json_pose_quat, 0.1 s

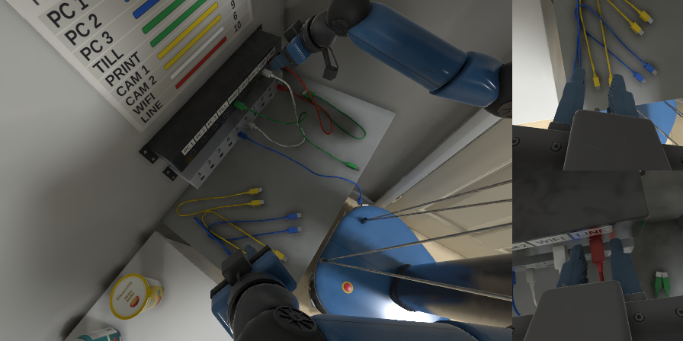R 608 -173 1023, 70 -1 -71, -2 -100 -1, 28. L 385 287 1056, 46 -15 -87, -31 -95 0, 28. Base. Camera 308 269 1464, 34 -29 -90, -81 -57 -13
{"right": {"position": [0.608, -0.173, 1.023], "rotation": [0.001, -0.926, 0.010, -0.378], "gripper": 0.028}, "left": {"position": [0.385, 0.287, 1.056], "rotation": [0.039, 0.956, -0.152, 0.248], "gripper": 0.028}, "base": [0.000, 0.000, 0.000]}

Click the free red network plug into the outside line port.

{"right": {"gripper": 0.000}}
